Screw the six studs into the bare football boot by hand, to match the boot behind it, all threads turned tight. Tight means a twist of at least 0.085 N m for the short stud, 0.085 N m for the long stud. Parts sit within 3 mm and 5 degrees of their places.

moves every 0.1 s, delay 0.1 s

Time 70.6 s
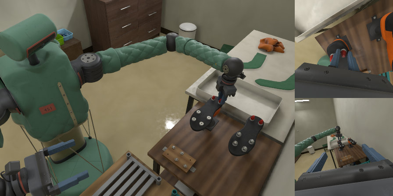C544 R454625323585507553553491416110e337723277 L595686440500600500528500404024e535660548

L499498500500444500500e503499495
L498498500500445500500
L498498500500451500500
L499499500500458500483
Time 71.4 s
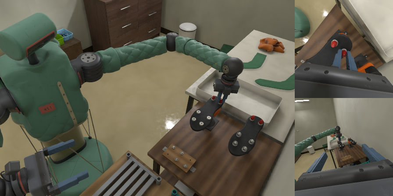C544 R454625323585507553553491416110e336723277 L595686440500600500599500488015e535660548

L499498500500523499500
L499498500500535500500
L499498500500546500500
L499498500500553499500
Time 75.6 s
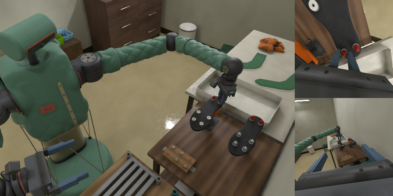C544 R454625323585507553553491416110e336723276 L595687440500600500483500599024e535659548

L498498500500443500500
L498498500500443500500
L499498500499444500500
L499498500499443500500
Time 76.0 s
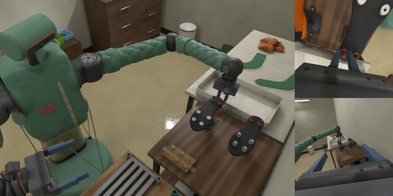C544 R454625323585507553553491416110e336723276 L595687440500600500412500547024e535660548

Re504502501 L499498501500444500500e503498496
L498498500500443500500
L498497500500443500500
L498498500500443500500
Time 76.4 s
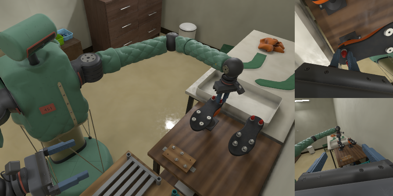C544 R454625323585507553553491416110e336723276 L595687440500600500405500468024e535659548

L499498500500444500500
L499498500500444500500
L499498500500444500500
L499498500500443500500
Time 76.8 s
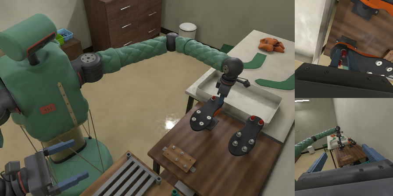C544 R454625323585507553553491416110e336723276 L595687440500600500458500409024e535660548

L498498500500443500500e503499495
L498498500500442500500
L498498501500444500500
L499498501500444500500
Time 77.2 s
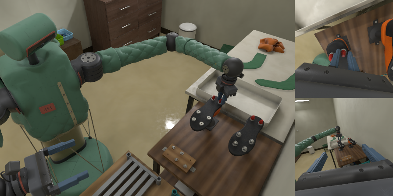C544 R454625323585507553553491416110e336723277 L595686440500600500538500407024e535659548

L499498500500445500500
L499498500500451500500
L498498500500458500483
L499498500500470500500
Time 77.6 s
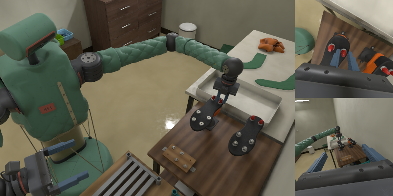C544 R454625323585507553553491416110e336723277 L595687440500600500591500459024e535660548

L499498500500482500500
L499498500500496500500
L499498500500509500500
Re503502500 L499498500500523499500e502498496
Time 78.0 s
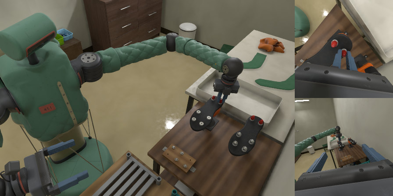C544 R454625323585507553553491416110e336723277 L595687440500600500599500487015e535660548

L499498500500536499500
L499498500500546500500
L499498500500553500500
L500498500500556499500
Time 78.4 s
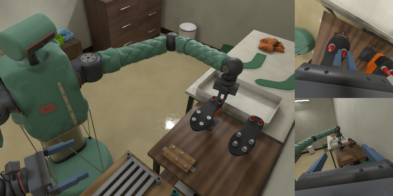C544 R454625323585507553553491416110e336723276 L595687440500600500583500444015e535659548

L500498500500558499500
L500498500500557499500
L500498500500557499500
Re502502500 L500498500500557500500e502498496
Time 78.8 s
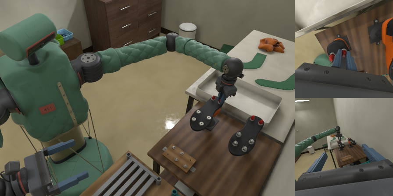C544 R454625323585507553553491416110e336723276 L595687440500600500517500401015e535660548

L500498500500558500500
L500498500499556499500
L500498499499558499500
L500498500500558499500
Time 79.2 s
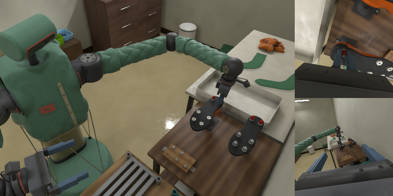C544 R454625323585507553553491416110e336723276 L595687440500600500440500420015e535659548

L500498499500558499500
L499498499500558500500
L499498499500557500500
L499498499499558500500
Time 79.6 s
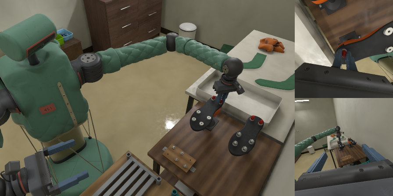C544 R454625323585507553553491416110e336723276 L595687440500600500401500489015e535660548

L499498500499558499500e502499495
L499498500500558499500
L499498500500556500500
L499498499500550500500
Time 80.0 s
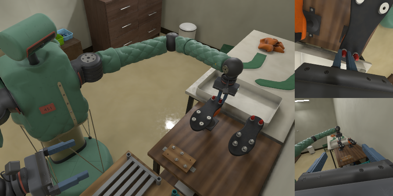C544 R454625323585507553553491416110e336723276 L595687440500600500425500566015e535660548

L499498499500543500500
L499498499500530499500
L499498500499520499500
L499498500499510500500
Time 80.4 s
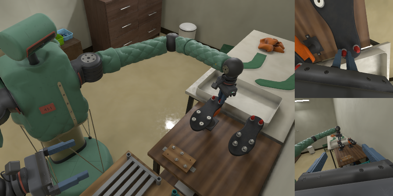C544 R454625323585507553553491416110e336723276 L595687440500600500475500597016e535660548

hold
hold
L499497499500500500511
L499496499
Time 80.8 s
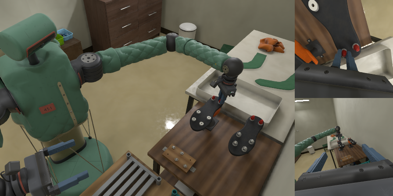C544 R454625323585507553553491416110e336723276 L595687440500600500483500599016e535660548

L498493500
L498489500
Re503502500 L496482499e504496492
L492478495
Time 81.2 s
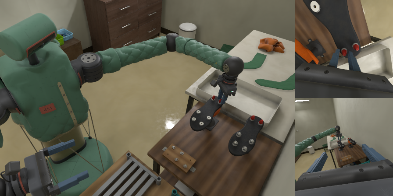C544 R454625323585507553553491416110e336723276 L595685440500600500483500599027e536660548

L480475486
L468480476500499499500
L457485469500497499500
L451490464500497500500
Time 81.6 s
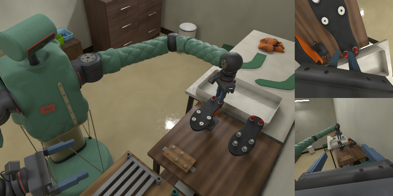C544 R454625323585507553553491416110e336723276 L588677434500600500483500598027e537658545

L449494462500497501500
L448496461500497501500e513498472
L448497462500496500500e514497468
L447498461500496500500e515499464
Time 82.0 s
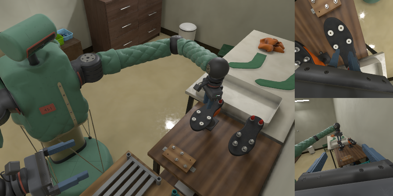C544 R454625323585507553553491416110e336723276 L568674419500600500478500598027e542658536

Re503504502 L448502462500497501500e514500464
L449508463500497501500e513500464
Re506504500 L453518465500497500500e512505464
L458529468500496500500e511510466
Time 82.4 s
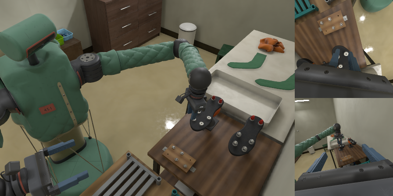C544 R454625323585507553553491416110e337723276 L548676403500600500473500596027e547657523

L468543477e507514477
L477554484499497501500e504517488
L488556493499497500500
L496551497
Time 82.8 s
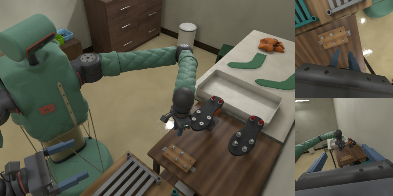C544 R454625323585507553553491416110e337723276 L534693392500600501469500595027e550661515

L498540500
L498529501
L499518500
L499510500
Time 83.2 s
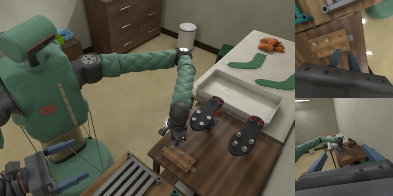C544 R454625323585507553553491416110e337723276 L533711391500600500467500594027e550667516

L499504500
L499501500
L499500500
hold
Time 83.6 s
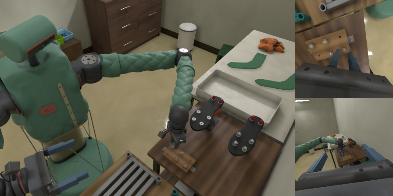C544 R454625323585507553553491416110e337723276 L533714391500600500467500594027e549669516

hold
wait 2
L499505500
L499512500
L499514501
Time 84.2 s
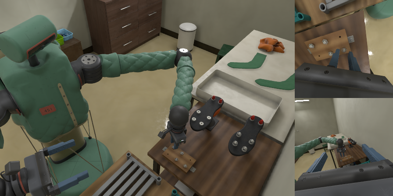C544 R454625323585507553553491416110e337723276 L533715391501600500467500594027e549669516

L499510501
L499506500
L498503500
hold
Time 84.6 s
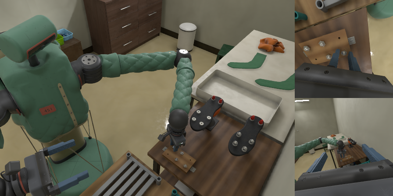C544 R454625323585507553553491416110e337723276 L533721391500600500467500594027e549671516

hold
L499499500500500500479
hold
hold
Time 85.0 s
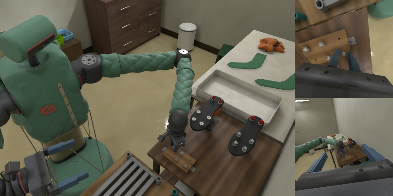C544 R454625323585507553553491416110e337723276 L533721391500600500467500594020e549671516

hold
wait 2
L499493500
L499486500
L499474500
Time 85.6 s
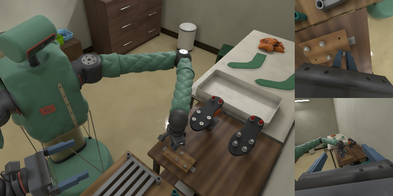C544 R454625323585507553553491416110e337723276 L533720391500600500467500594015e549671516

L499464500500498500500
L498456500500485500500
Re501502501 L498454501500470500500e503486491
L500458501500457500500e503485492
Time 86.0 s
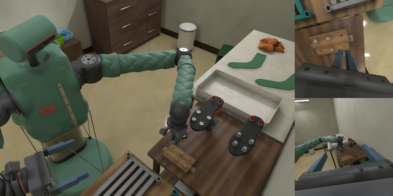C544 R454625323585507553553491416110e337723276 L533705391500600500454500589015e550667516

L501464502500449500500
L502468503500445500500
L503468504500444500500
L505471507500443500500
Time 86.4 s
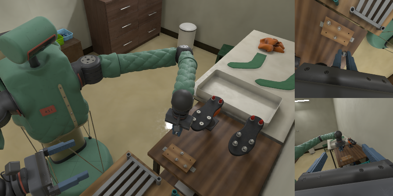C544 R454625323585507553553492416110e338723275 L534692392500600500411500546015e550662515

L506472508500445500500e500491502
L509473511500444500500e499490504
L512475513500444500500e498491505
L514481516500443500500e497495509
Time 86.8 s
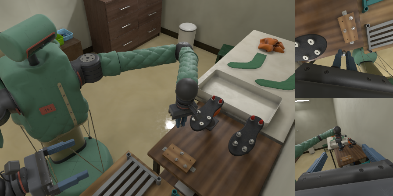C544 R454625323585507553553491416110e337723276 L538680396500600500409500458015e549658517

L516483517500444500500e496495512
L518487519500445500500
L519491520500444500500
L520494520500445500500
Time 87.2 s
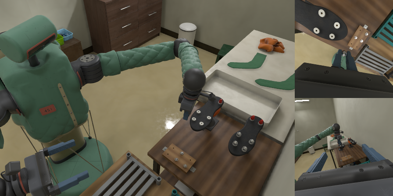C544 R454625323585507553553491416110e337723276 L545674404500600500467500406015e547655523

L519497521500445500500
L519499521501445500500
L520500521501444500500e494500515
L521501522500445499500e493499516
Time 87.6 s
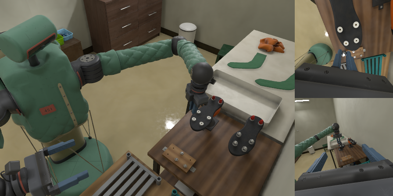C544 R454625323585507553553491416110e337723276 L554674412500600500544500410015e544656531

L521502522500448499500
L518506520500461500500
L515509516500475500500
L509508510500488500500
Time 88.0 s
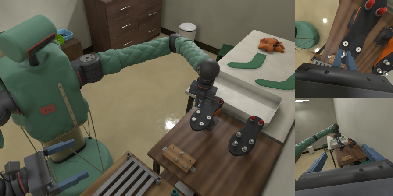C544 R454625323585507553553491416110e337723276 L562676421500600500589500455015e540656539

L503506504
L499503501
L498501500
L498500500
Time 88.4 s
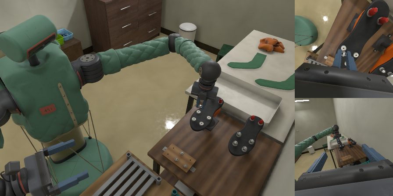C544 R454625323585507553553491416110e337723276 L564679423500600500592500462015e539657542

hold
L499499500
hold
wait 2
L498504500
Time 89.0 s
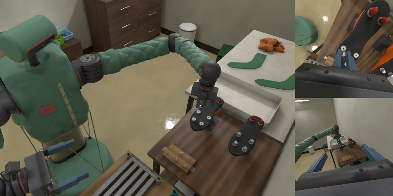C544 R454625323585507553553491416110e337723276 L564680423500600500592500461015e539658542

L498509501
L498511501
L498510501
L498508500
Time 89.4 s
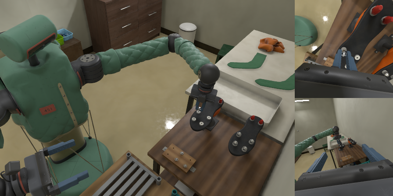C544 R454625323585507553553491416110e337723276 L564683423500600500592500461015e538658543

L499505500
L499503500
L499502500
L499500500500505500500
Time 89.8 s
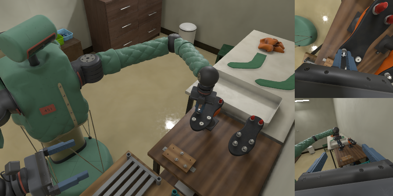C544 R454625323585507553553491416110e337723276 L564686423500600500592500461015e538659543

L499500500500512500500
L499500500500523499500
L499500500500535499500
L499500500500546500500
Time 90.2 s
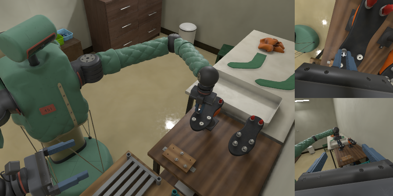C544 R454625323585507553553491416110e337723276 L564686423500600500581500441015e538659543

L499500500500553500500e501499497
L499500500500556499500
L499500501500557499500
L499500501500558499500
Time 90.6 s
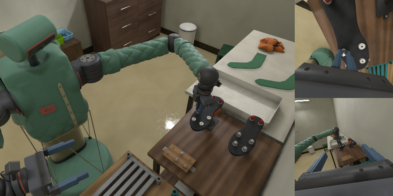C544 R454625323585507553553491416110e337723276 L564686423500600500519500402015e538659544

L499500500500557500500
L499500500500556500500
L499500500500557499500e501499497
L499500500500557499500
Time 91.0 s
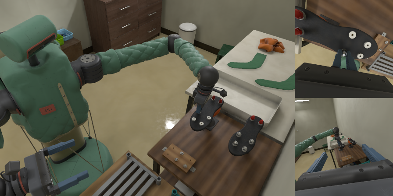C544 R454625323585507553553491416110e337723276 L564687423500600500441500419015e538660543

L499500500500556500500
L499500500500557500500
L500500500500556499500
L500500500500557499500
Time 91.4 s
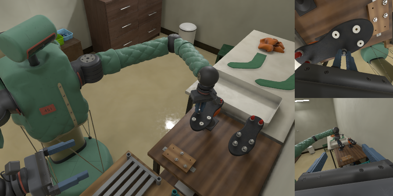C544 R454625323585507553553491416110e337723276 L564687423500600500401500486015e538659543

L499500500500557500500e502499495
L499500500500557500500
L499500499500558499500
L499500499500556499500
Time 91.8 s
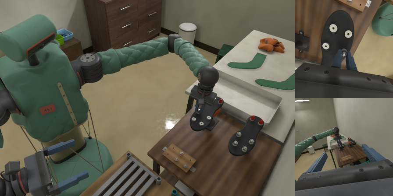C544 R454625323585507553553491416110e337723276 L564687423500600500422500563015e538659543

L499500499500557500500
L499500499500556500500
Re502502500 L499500500500557500500e502499496
L499500500500556500500
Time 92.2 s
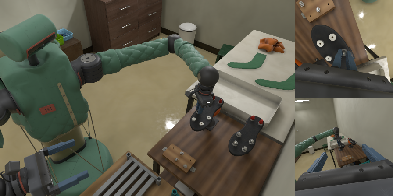C544 R454625323585507553553491416110e337723276 L564687423500600500493500600015e538660543

L499500500500555499500
L499500500500550499500
L499500500500543500500
L499500500500530500500
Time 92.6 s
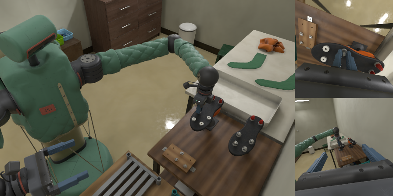C544 R454625323585507553553491416110e337723276 L564687423500600500563500578015e538660543

L499500500500519500500
L499500500500509500500
hold
hold
